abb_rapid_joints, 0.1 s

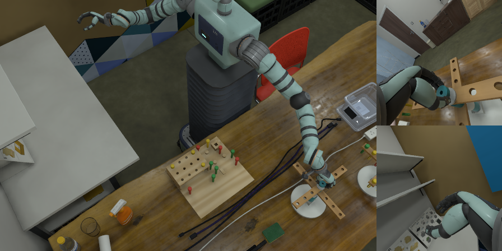R joints 24 44 0 120 134 99 -88, 524 -427 580, 97 -4 -22, -1 -99 15, 42, tips 13 12 104, 18 67 105, 3 67 105. L joints -25 50 47 72 46 -93 96, 47 811 260, 0 1 -100, 45 -89 -1, 24, tips 13 -21 104, 18 -58 105, 4 -59 105. Torso joints 426. Base. Camera 849 931 1809, -28 -41 -87, -80 60 -3
T_ROB_R: MoveAbsJ [23.9,44.1,-0.2,120.3,134.5,98.7,-87.7], vmax, fine, tool0;
T_ROB_R: g_MoveTo 42.1;
T_ROB_R: Set_thumb [12.8,12.1,104.3];
T_ROB_R: Set_index [17.5,66.5,105.1];
T_ROB_R: Set_middle [3.5,67.2,104.8];
T_ROB_L: MoveAbsJ [-25.5,50.2,47.3,71.5,46.0,-93.3,96.4], vmax, fine, tool0;
T_ROB_L: g_MoveTo 24.3;
T_ROB_L: Set_thumb [13.1,-21.2,104.1];
T_ROB_L: Set_index [17.8,-57.5,104.7];
T_ROB_L: Set_middle [3.8,-58.7,104.8];
Set_torso [426.3];
Set_base [0.0,0.0,0.0];

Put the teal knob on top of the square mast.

T_ROB_R: g_MoveTo 42.4;
T_ROB_R: Set_index [17.5,66.3,105.0];
T_ROB_R: Set_middle [3.4,67.0,104.7];
T_ROB_L: MoveAbsJ [-25.5,49.9,47.2,71.7,45.7,-93.1,96.5], vmax, fine, tool0;
T_ROB_L: g_MoveTo 8.8;
T_ROB_L: Set_thumb [13.2,-30.7,102.0];
T_ROB_L: Set_index [17.3,-51.3,103.0];
T_ROB_L: Set_middle [4.1,-55.6,103.7];
Set_base [0.0,0.1,0.0];
